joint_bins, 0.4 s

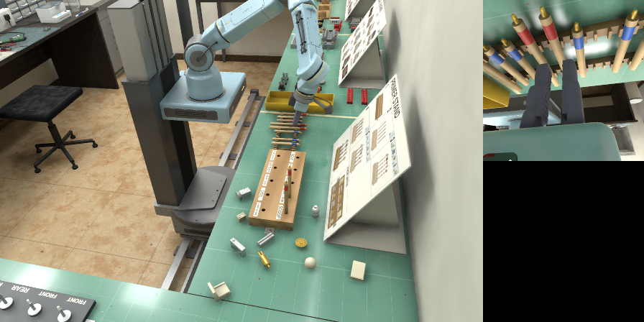R joints -12 55 -57 107 22 69 94, 462 -216 51, -25 -1 -97, 5 -100 0, 14. Torso joints 484. Base. Camera 588 -1319 743, -23 76 -61, 97 24 -7

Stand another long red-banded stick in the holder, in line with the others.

131 133 133 138 142 113 123 48 128 128 128 128
